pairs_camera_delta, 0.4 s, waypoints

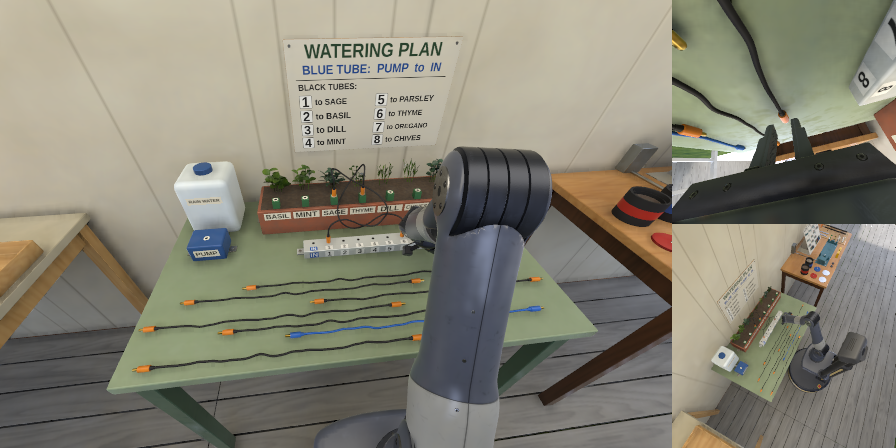R 348 108 747, 70 48 53, -11 -66 75, 22. Base. Head -6 41. Camera 609, 0 -75 -66

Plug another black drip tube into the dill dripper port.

position x=+8 y=+11 z=+12 rotation rx=+0.1 ry=+0.0 rz=-0.1 | base forward=+0 left=+0 turn_left=+0.0
